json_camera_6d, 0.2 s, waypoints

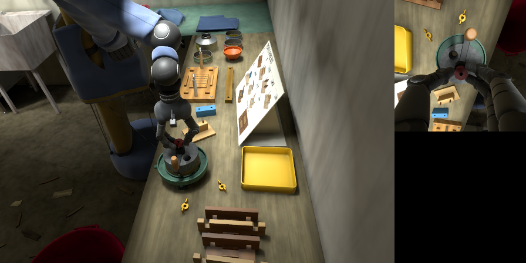R -61 33 905, 9 74 67, -100 9 4, 22, tips 0 -23 176, 15 20 178, -15 22 178. Base. Camera 796, -9 -74 -67
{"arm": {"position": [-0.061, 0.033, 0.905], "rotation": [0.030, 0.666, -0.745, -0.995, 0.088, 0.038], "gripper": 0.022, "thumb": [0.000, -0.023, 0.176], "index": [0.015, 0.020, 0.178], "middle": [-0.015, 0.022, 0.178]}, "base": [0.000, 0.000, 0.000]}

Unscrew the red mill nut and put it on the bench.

{"arm": {"position": [-0.062, 0.032, 0.905], "rotation": [0.433, 0.574, -0.695, -0.897, 0.352, -0.268], "gripper": 0.007, "thumb": [0.000, -0.013, 0.173], "index": [0.015, 0.015, 0.176], "middle": [-0.015, 0.015, 0.176]}, "base": [0.000, 0.000, 0.000]}
